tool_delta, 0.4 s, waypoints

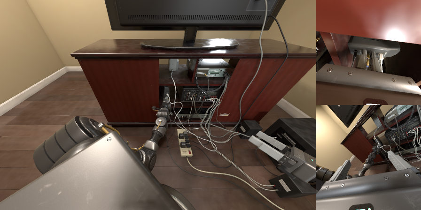R 345 323 197, -51 7 85, 79 43 44, 110. L 73 559 716, 17 6 98, 12 -99 4, 12. Head 45 41. Camera 812, 0 66 75, 100 0 0

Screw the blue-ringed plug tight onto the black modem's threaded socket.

R500500500 L500502500506500515515 E501500
